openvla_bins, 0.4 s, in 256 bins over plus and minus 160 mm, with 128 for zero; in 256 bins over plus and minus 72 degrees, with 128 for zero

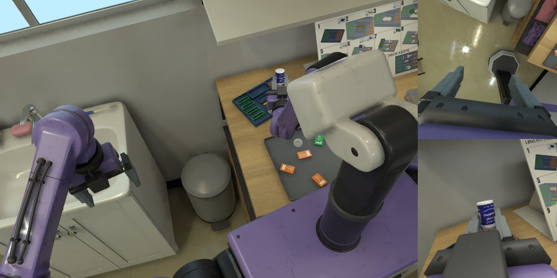R 250 -210 1201, 6 -81 58, 99 -3 -15, 31. L -205 107 724, 14 56 82, 91 -40 12, 94. Base. Camera 1827, -14 -56 -82

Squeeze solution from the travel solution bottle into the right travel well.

128 128 128 128 128 128 3 128 128 128 128 128 128 255 128 128 128
